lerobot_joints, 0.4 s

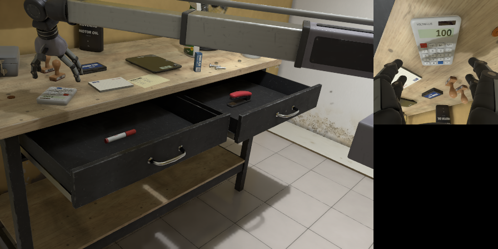R joints -28 264 306 -20 -85 -15, 1033 437 236, 25 -26 -93, 71 70 0, 124, tips 18 -70 146, 18 70 147, -18 70 147, -18 -70 147. Torso joints 883. Camera -59 961 645, 61 -66 -44, -70 -71 9
{"j1.pos": -28.5, "j2.pos": 263.9, "j3.pos": 305.9, "j4.pos": -20.2, "j5.pos": -84.6, "j6.pos": -15.1, "grip.pos": 98, "thumb_x.pos": 18.4, "thumb_y.pos": -70.0, "thumb_z.pos": 146.3, "index_x.pos": 18.4, "index_y.pos": 69.6, "index_z.pos": 146.7, "middle_x.pos": -18.4, "middle_y.pos": 69.6, "middle_z.pos": 146.7, "ring_x.pos": -18.4, "ring_y.pos": -69.5, "ring_z.pos": 146.7, "t1.pos": 882.8}

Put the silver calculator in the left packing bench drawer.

{"j1.pos": -28.5, "j2.pos": 263.9, "j3.pos": 305.9, "j4.pos": -20.1, "j5.pos": -84.6, "j6.pos": -15.1, "grip.pos": 98, "thumb_x.pos": 18.4, "thumb_y.pos": -69.9, "thumb_z.pos": 146.4, "index_x.pos": 18.4, "index_y.pos": 69.9, "index_z.pos": 146.6, "middle_x.pos": -18.4, "middle_y.pos": 69.9, "middle_z.pos": 146.6, "ring_x.pos": -18.4, "ring_y.pos": -69.9, "ring_z.pos": 146.6, "t1.pos": 835.9}
